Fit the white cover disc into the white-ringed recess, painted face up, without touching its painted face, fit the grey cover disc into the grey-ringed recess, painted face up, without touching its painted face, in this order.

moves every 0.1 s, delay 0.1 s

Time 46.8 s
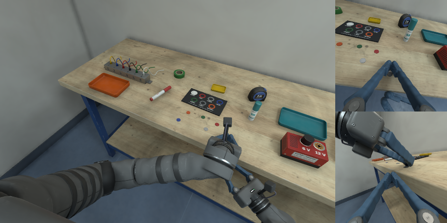C546 R548650334446490583584500554000e581641198 L559643350541557571587497452000e452630305

L496501493
L496501493
L496501493
L496501493
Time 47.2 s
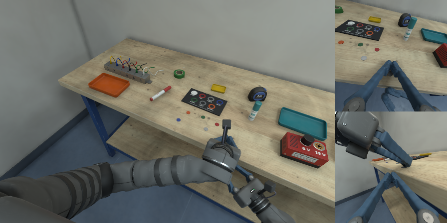C546 R548650334446490583584500554000e581641197 L558643348541557571587497452000e452631304

L496501493
L496501492
L496501493
hold
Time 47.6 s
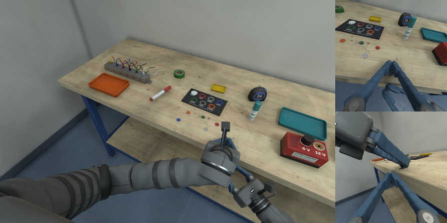C546 R548650334446490583584500554000e581641198 L557643346541557571587497452000e451631302

hold
hold
hold
hold
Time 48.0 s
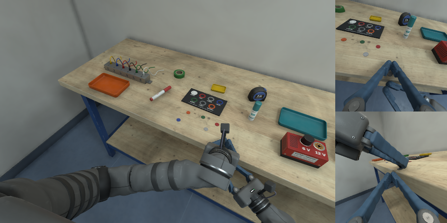C546 R548650334446490583584500554000e581641198 L556643345541557571588497452000e450632302

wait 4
L499500498
L498500496
L498501494
L498501494
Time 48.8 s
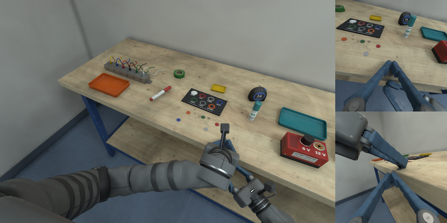C546 R548650334446490583584500554000e581641197 L556643344541558571587497452000e450632301

L497501494
L497501494
L497501494
L497501494
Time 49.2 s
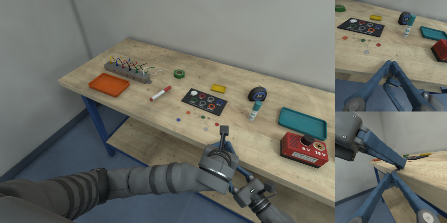C546 R548650334446490583584500554000e581641197 L555643342541557571588497452000e450633300

L497501494
L497501494
L498501495
L498501496
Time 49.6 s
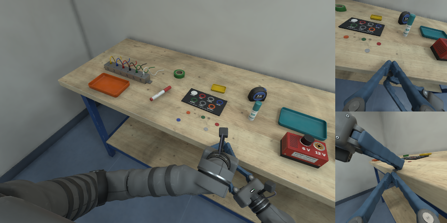C546 R548650334446490583584500554000e581641197 L554643341541557571588497452000e449633299

hold
L499501497
hold
hold
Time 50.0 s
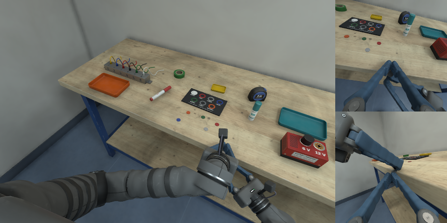C546 R548650334446490583584500554000e581641197 L554643340541557571588497452000e449634299

hold
hold
L500500499499500500522
L500499500
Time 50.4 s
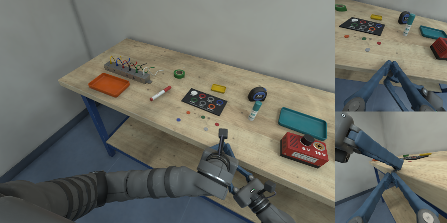C546 R548650334446490583584500554000e581641197 L554643340541557571588497452000e449634299

L501497500
hold
hold
hold
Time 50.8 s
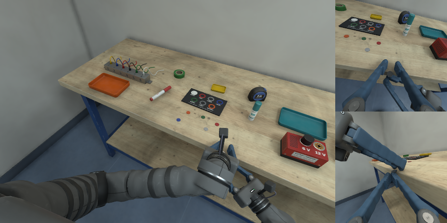C546 R548650334446490583584500554000e581641198 L554642340541558571588497452022e449634299

hold
hold
hold
hold
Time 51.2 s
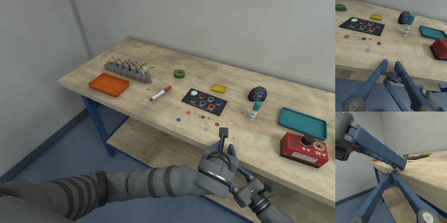C546 R548650334446490583584500554000e581641197 L554642340541558571588497452022e449634299

L497500495501500501500
L494500490501500502500
L493501486502500502500
L494502488501500502500
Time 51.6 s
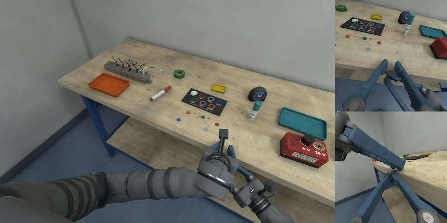C546 R548650334446490583584500554000e581641197 L553642338540558571588498452022e449634298

L496505492
L498506496
hold
L500503500
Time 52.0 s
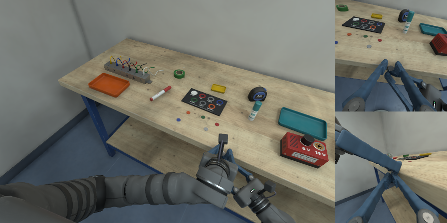C546 R548650334446490583584500554000e581641198 L552643336540558571588500452022e448635296

hold
hold
hold
hold
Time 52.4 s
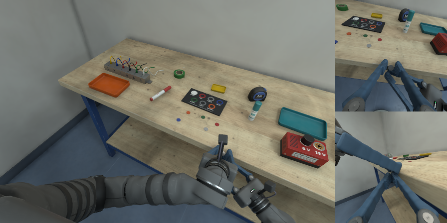C546 R548650334446490583584500554000e581641197 L552644336539558571588500452022e448635296

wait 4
L500500500500500500493
hold
hold
hold
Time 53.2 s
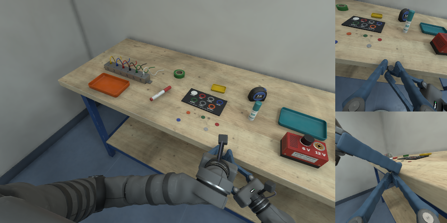C546 R548650334446490583584500554000e581641197 L552644336539558571588500452018e448635296

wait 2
L501496500
L501491502
L504487508
L505486516
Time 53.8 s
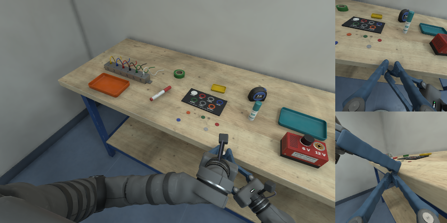C546 R548650334446490583584500554000e581641197 L552642336540558571588500452017e449635296

L501489528499500501500
R500500499 L496493539498501501500
R500500493 L490496550497501502500
R499501485 L486498556497501502500
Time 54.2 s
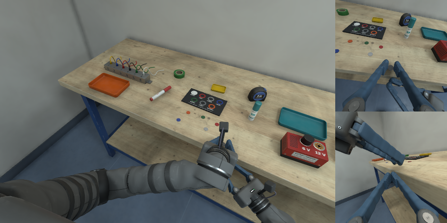C546 R548650334446490583584500554000e581641197 L552639345539559571587500451017e450633300

R499501473 L485499560496501502500
R498502463 L483499562496501502500
R498502458 L483500562496501502500
R497503457 L483499562496502502500
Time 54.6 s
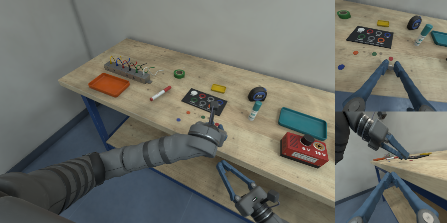C546 R547650326446490584584500554000e581640191 L548639363538563568587500451017e445626310

R498502464 L484499562496502502500
R498501473 L484499561496502502500e489475525
R499500484 L484499557496501502500
L486500551496501502500
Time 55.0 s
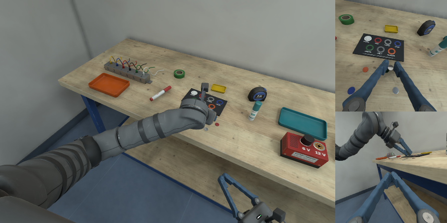C546 R547651315446490584584500554000e579637180 L543639382538566564586500449017e440618319

L488499541
L492500530
L495500517
hold
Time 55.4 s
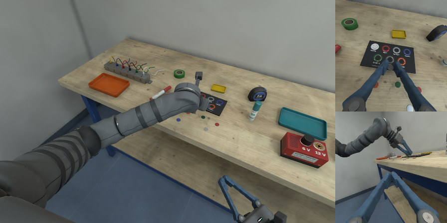C546 R547650314446490583584500554000e578636179 L539639395537569562586500448017e439612325

L499500503
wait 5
L500500500
hold
hold
L504501506
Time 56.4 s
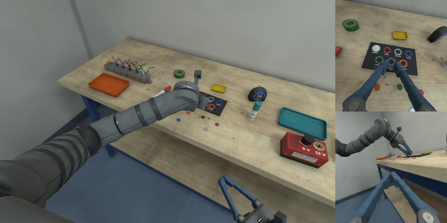C546 R547650314446490583584500554000e578636179 L539639396537569562586500448017e439612325

L508502512
L510504516
L510504516
L507504512
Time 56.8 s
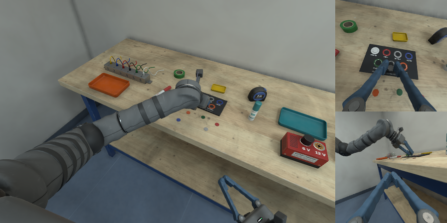C546 R547650314446490583584500554000e578636179 L541640399537569562586500448017e441611326

L504505507
hold
hold
hold
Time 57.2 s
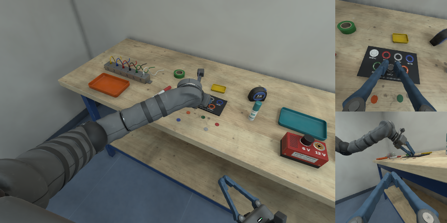C546 R547650314446490583584500554000e578636179 L542641402537569562586500448017e443610326

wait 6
L501500500
hold
hold
hold
hold
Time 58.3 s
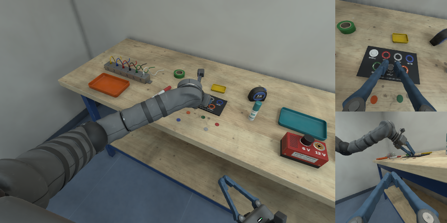C546 R547650314446490583584500554000e578636179 L543641402537569562586500448017e443610326

L500500499499500500505
hold
hold
hold
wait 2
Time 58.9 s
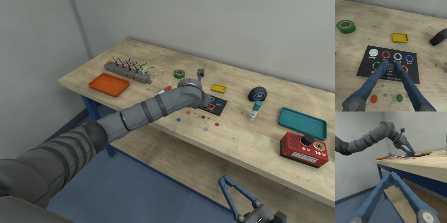C546 R547650314446490583584500554000e578636179 L543641401537569562586500448022e443610326

hold
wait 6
R500500500500500500540 L500493500
R500500500500500500540 L499485498
R500500500500500500540 L494476490
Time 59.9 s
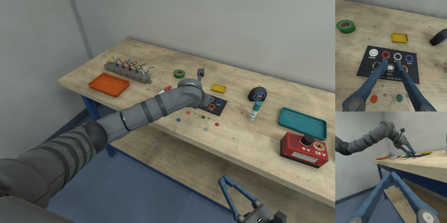C546 R547650314446490583584500554000e578636179 L543641401537569562586500448022e443610326

R500500500500500500540 L488471480
R500500500500500500530 L481466469e480502497
L477463463
L476462462
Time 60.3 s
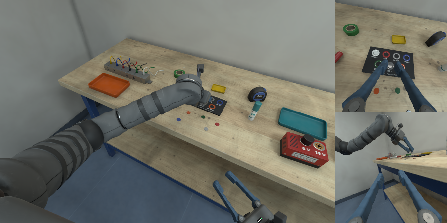C546 R547650314446490583584500555050e578636179 L540633397538569562586500448022e440609327

L478465463
L482472471
L487480478500500501500
L492488487
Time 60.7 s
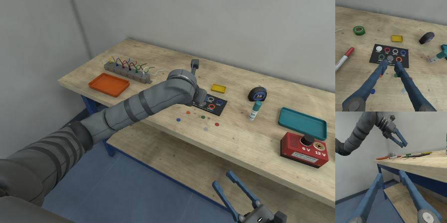C546 R547650314446490583584500555050e578636179 L533621385538569562586500448022e434609326

hold
hold
hold
hold
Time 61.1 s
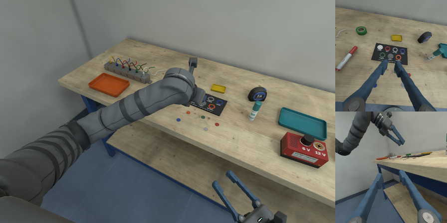C546 R547650314446490583584500554050e578636179 L531619382537569562586500448022e432609326

hold
hold
hold
hold
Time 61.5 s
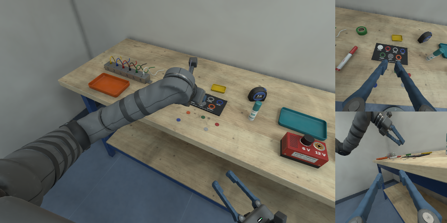C546 R547650314446490583584500554050e578636179 L531618382537569562586500448022e432609326

hold
hold
hold
hold
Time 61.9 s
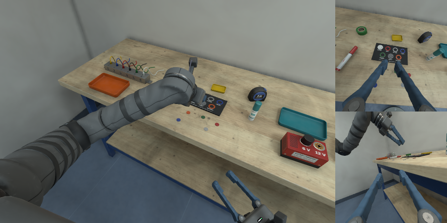C546 R547650314446490583584500554050e578636179 L531618382537569562586500448022e432609326

done
